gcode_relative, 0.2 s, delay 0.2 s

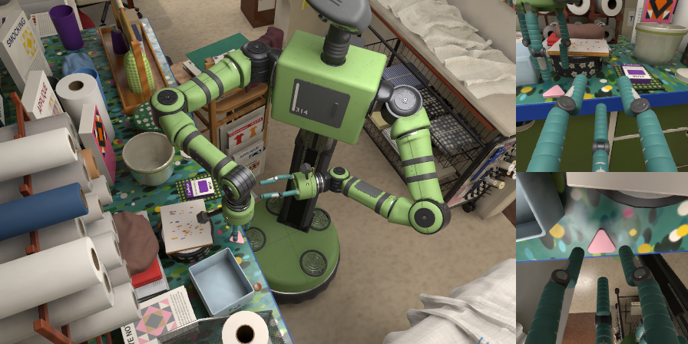R 469 -95 1064, 0 0 -100, -30 -96 0, 44. L 332 -64 1079, 57 -82 0, -71 -49 50, 40. Camera 949 100 2055, -56 -17 -81, -37 93 6

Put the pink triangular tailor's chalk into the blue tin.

T1 G91 G1 X-0.9 Y0.1 Z-16.2
